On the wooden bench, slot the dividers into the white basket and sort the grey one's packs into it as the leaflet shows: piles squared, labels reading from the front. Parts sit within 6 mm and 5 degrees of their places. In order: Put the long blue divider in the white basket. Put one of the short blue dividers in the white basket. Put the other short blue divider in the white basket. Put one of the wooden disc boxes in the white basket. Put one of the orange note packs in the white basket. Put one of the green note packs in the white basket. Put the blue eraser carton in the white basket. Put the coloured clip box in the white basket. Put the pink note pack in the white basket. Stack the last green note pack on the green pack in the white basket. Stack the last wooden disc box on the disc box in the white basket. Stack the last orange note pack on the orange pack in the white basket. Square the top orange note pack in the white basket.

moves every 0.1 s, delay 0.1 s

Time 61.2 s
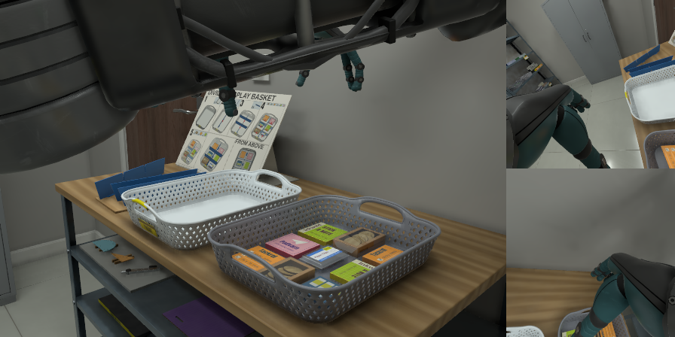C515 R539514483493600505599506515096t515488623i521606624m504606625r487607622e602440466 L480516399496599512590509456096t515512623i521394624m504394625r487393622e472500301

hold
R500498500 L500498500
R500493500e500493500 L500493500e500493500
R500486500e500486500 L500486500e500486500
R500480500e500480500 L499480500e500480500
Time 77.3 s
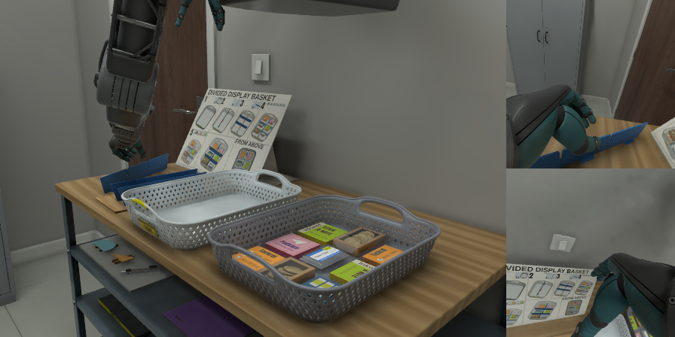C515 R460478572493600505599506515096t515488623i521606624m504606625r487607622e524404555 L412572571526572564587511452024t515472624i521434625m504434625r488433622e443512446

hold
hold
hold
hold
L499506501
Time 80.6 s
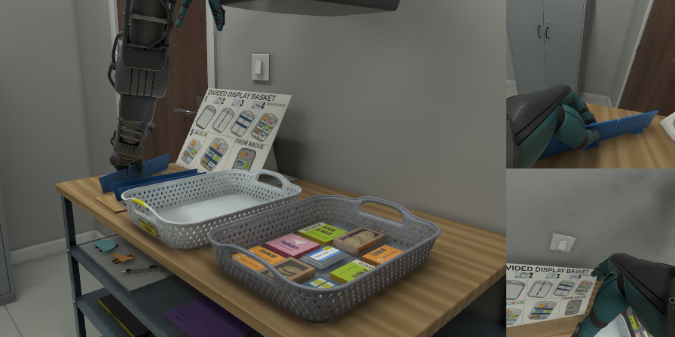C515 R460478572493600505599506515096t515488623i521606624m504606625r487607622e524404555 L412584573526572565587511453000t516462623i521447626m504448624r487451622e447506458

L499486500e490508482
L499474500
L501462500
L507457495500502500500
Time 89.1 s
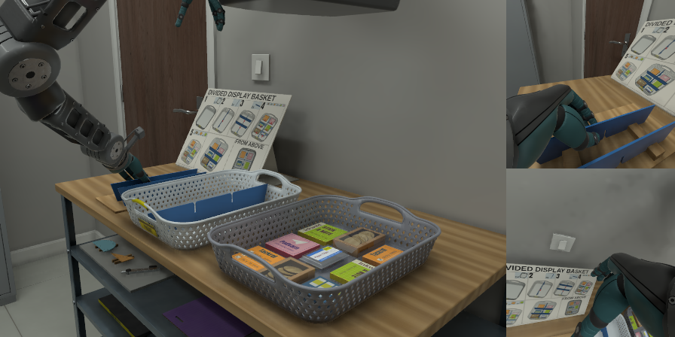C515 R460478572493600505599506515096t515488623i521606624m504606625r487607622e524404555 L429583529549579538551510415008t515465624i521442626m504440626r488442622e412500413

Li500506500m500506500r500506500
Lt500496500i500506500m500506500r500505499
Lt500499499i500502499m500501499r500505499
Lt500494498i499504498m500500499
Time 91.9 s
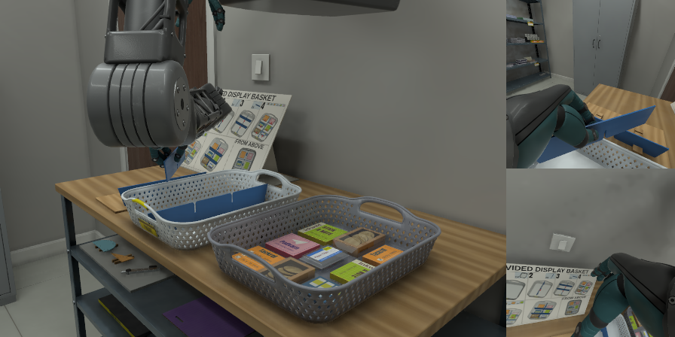C515 R460478572493600505599506515096t515488623i521606624m504606625r487607622e524404555 L454558497498578562599509491000t515461624i521446625m504447624r487451621e468515374

L520501478500481500500e538496499
L520501478500481500500t500490497m500502499e536495501
L520500479500481500500e529496503
L519501478500481500500e518498505
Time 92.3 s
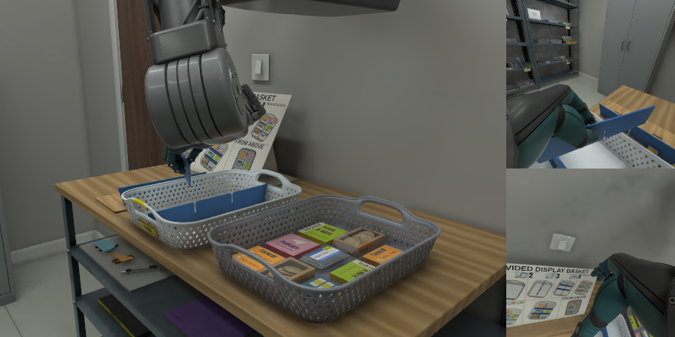C515 R460478572493600505599506515096t515488623i521606624m504606625r487607622e524404555 L463558486479578558597509522000t515461624i521446625m504448624r487451621e487512374

L519502478500481501500e517499506
L519504479499481501500e523497507
L518511481499483500500
L514517484500485500500
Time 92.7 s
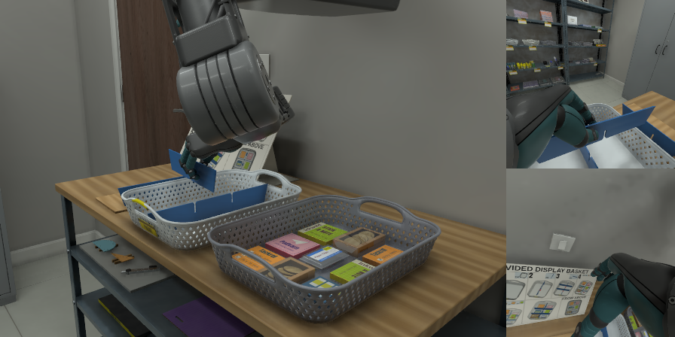C515 R460478572493600505599506515096t515488623i521606624m504606625r487607622e524404555 L470559478465578551589510545000t515461624i521446625m504448624r487451621e493512376

L508521489500490500500
L504519495
L501512498500499500500
hold
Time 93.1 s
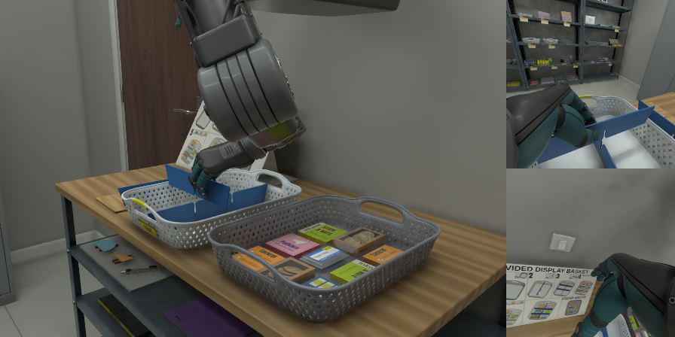C515 R460478572493600505599506515096t515488623i521606624m504606625r487607622e524404555 L473568474459578547583510555000t515461624i521446625m504448624r487451621e498511379

hold
hold
L499503501500499500500
L499506501
L499507501
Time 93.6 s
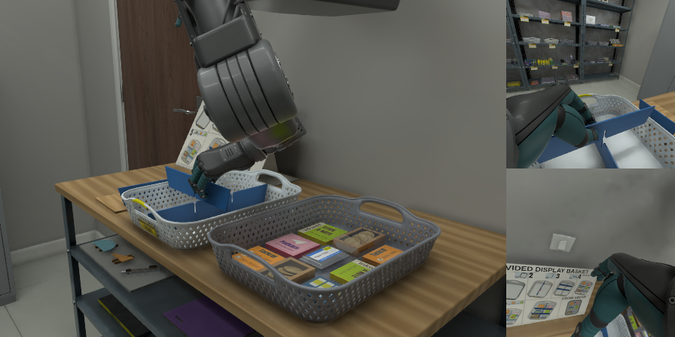C515 R460478572493600505599506515096t515488623i521606624m504606625r487607622e524404555 L473569474459578547582510556000t515461624i521446625m504448624r487451621e498512380

L499507500
L500508500
L500509500
L500510500
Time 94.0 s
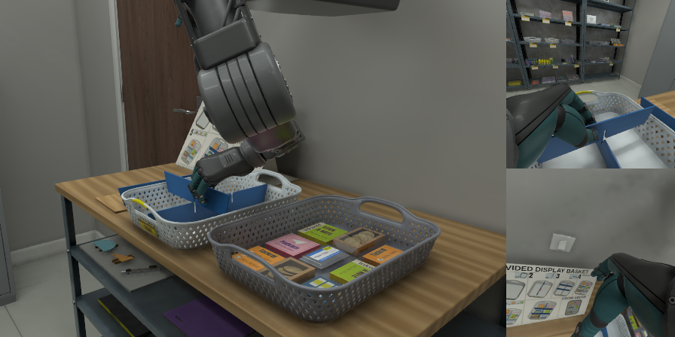C515 R460478572493600505599506515096t515488623i521606624m504606625r487607622e524404555 L472572474459578547582510556000t515461624i521446625m504448624r487451621e498512381

L500512500
L500513500
L500513500
L500513500
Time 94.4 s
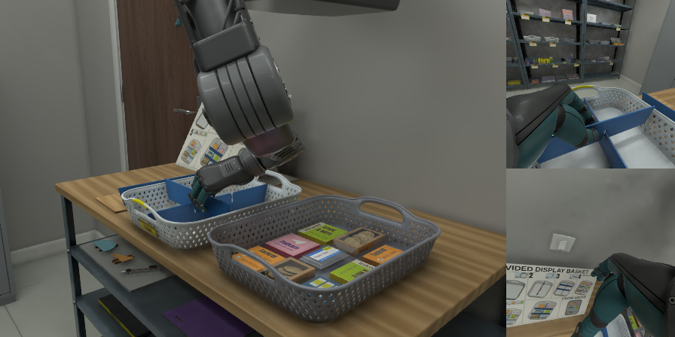C515 R460478572493600505599506515096t515488623i521606624m504606625r487607622e524404555 L472577474459578547582510556000t515461624i521446625m504448624r487451621e498513383

L500513500
L500511500
L499508500
L499505500
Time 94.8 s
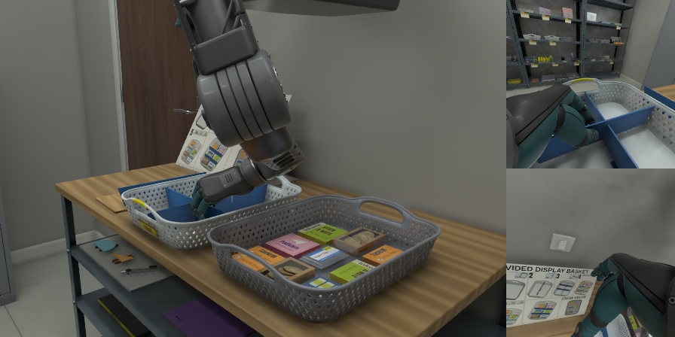C515 R460478572493600505599506515096t515488623i521606624m504606625r487607622e524404555 L472582474459578547582510556000t515461624i521446625m504448624r487451621e497514384

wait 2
Lt500495498i500503499r500501500
Lt499500500i500501500m500501500r500501500
Lt500502500i500498500m500498500r500498500
Lt500504500i500496500m500495500r500496500
Lt500507500i500491500m500491501r500490500
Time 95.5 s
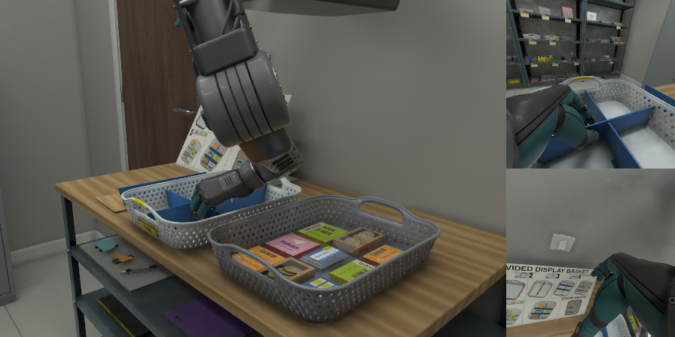C515 R460478572493600505599506515096t515488623i521606624m504606625r487607622e524404555 L472583474459578547582510556002t515463624i521445626m504447624r487450621e497514385

L500500500r501492499
Li500496500m500495501r500491500
Lt500501500
hold
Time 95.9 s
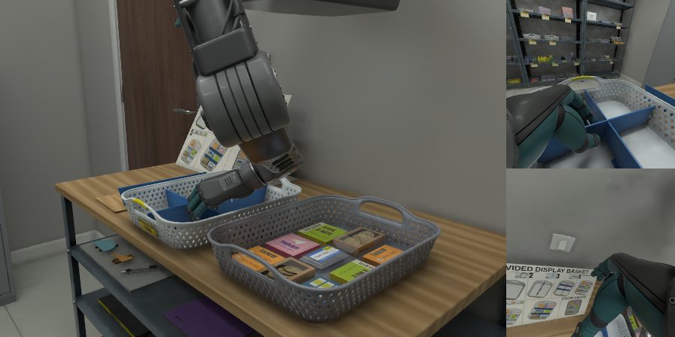C515 R460478572493600505599506515096t515488623i521606624m504606625r487607622e524404555 L472583474459578547582510556016t515469624i521437626m504438625r487439621e497514385

hold
hold
L500491500
L500481500
L499470501500501500500
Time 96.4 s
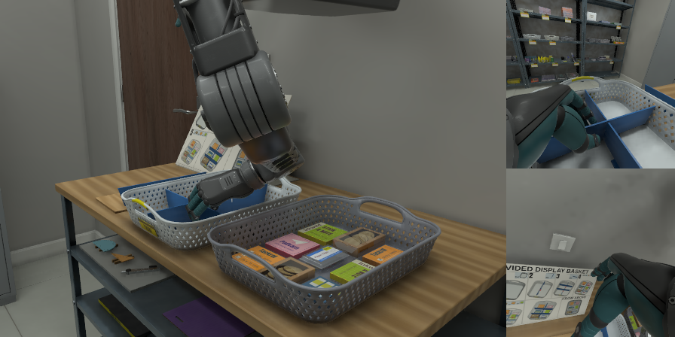C515 R460478572493600505599506515096t515488623i521606624m504606625r487607622e524404555 L472581474459578547582510556016t515469624i521437626m504438625r487437621e498513383

L497465504500504500500m500499500
L492472510500510500500
L487484516500516500500t500501500r500499500
L483493518501519500500e469505490
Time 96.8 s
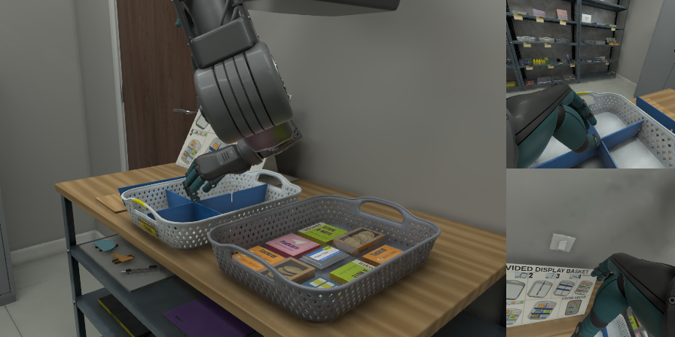C515 R460478572493600505599506515096t515488623i521606624m504606625r487607622e524404555 L470569477464579550588510547017t515469624i521437626m504437625r487437621e494512378

L483497518501520500500i500499500e466505491
L484499518500520501500e467503493
L484500519500519500500m500499500r500499500e467502495
L483500519500519500500
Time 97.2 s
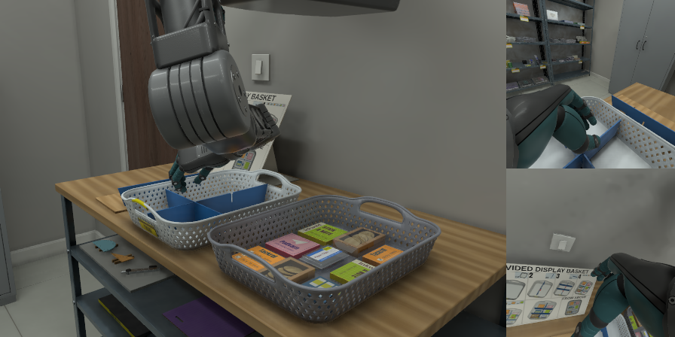C515 R460478572493600505599506515096t515488623i521606624m504606625r487607622e524404555 L464567485480578559597510520018t515470624i521437626m504437625r487436621e480514375

L483500518500519500500i500499500
L484499518500520500500
L484499519500520500500t500501500m500499500
L483500519500519500500
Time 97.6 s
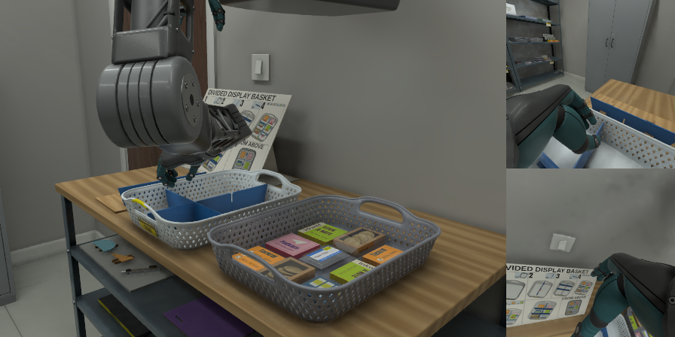C515 R460478572493600505599506515096t515488623i521606624m504606625r487607622e524404555 L457567493497578562599510492019t515470624i521436626m504436625r487436621e465514374

L483500519500519500500r500499500
L483500519500520500500e456495507
L483499519500520500500t501501500i500499500e454493510
L484499520499519499500e455491513
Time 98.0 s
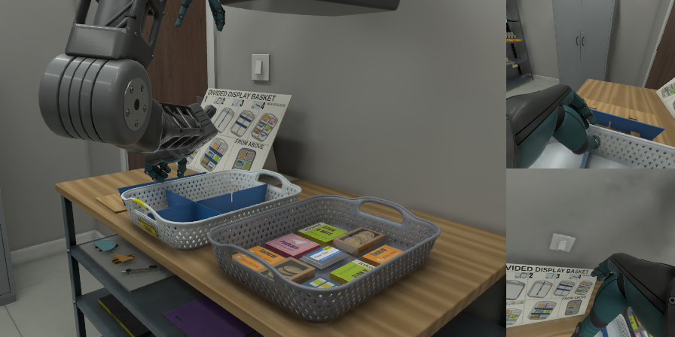C515 R460478572493600505599506515096t515488623i521606624m504606625r487607622e524404555 L452568500512578561594510467020t514471624i521436626m504435625r487435621e452513375

L485500520499519499500m500499500r500499500e456489516
L483500520500519500500
L483500519500520500500t500501500
L484500519500520500500
